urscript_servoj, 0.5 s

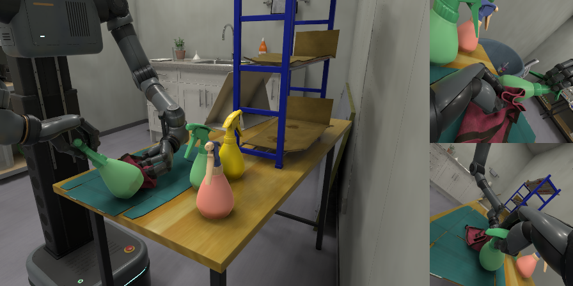R joints 12 56 -24 98 126 -65 -90, 463 -172 150, 5 54 -84, -3 84 54, 11, tips 16 30 123, 25 59 124, 6 56 124, -13 51 117. L joints 12 16 -29 77 100 -41 -3, 498 -51 63, -29 -93 -23, -96 27 10, 1, tips 13 -29 123, 23 -45 123, 6 -47 125, -12 -45 120. Torso joints 729. Base. Camera 1148 -534 413, -58 74 -34, 79 61 -1
servoj([0.2041, 0.9807, -0.4214, 1.7066, 2.1963, -1.1405, -1.5660]) # right
rq_move(226) # right
set_thumb([0.016, 0.030, 0.123]) # right
set_index([0.025, 0.059, 0.124]) # right
set_middle([0.006, 0.056, 0.124]) # right
set_ring([-0.013, 0.051, 0.117]) # right
servoj([0.2029, 0.2851, -0.5075, 1.3487, 1.7449, -0.7239, -0.0486]) # left
rq_move(252) # left
set_thumb([0.013, -0.029, 0.123]) # left
set_index([0.023, -0.045, 0.123]) # left
set_middle([0.006, -0.047, 0.125]) # left
set_ring([-0.012, -0.045, 0.120]) # left
set_torso([0.729])
set_base([0.000, 0.000, 0.0000])

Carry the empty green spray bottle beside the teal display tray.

servoj([0.2114, 0.9754, -0.4298, 1.6994, 2.1959, -1.1505, -1.5624]) # right
rq_move(255) # right
set_thumb([0.020, 0.065, 0.108]) # right
set_index([0.024, 0.041, 0.116]) # right
set_middle([0.006, 0.048, 0.122]) # right
set_ring([-0.013, 0.048, 0.116]) # right
servoj([0.1484, 0.3099, -0.5311, 1.4308, 1.7012, -0.6543, 0.0389]) # left
rq_move(255) # left
set_thumb([0.018, -0.049, 0.117]) # left
set_index([0.022, -0.036, 0.119]) # left
set_middle([0.006, -0.041, 0.122]) # left
set_base([0.000, 0.000, 0.0002])
